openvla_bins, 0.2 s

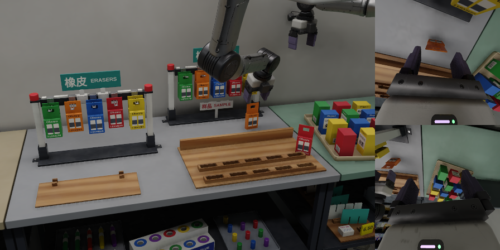R 473 -334 1697, -1 90 43, 85 -22 48, 94. L 266 -111 1608, -12 71 69, 94 -14 32, 66. Base. Camera 1583, 0 -90 -43

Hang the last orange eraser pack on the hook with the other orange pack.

128 128 128 128 128 128 255 128 132 130 128 126 127 179 128 128 128
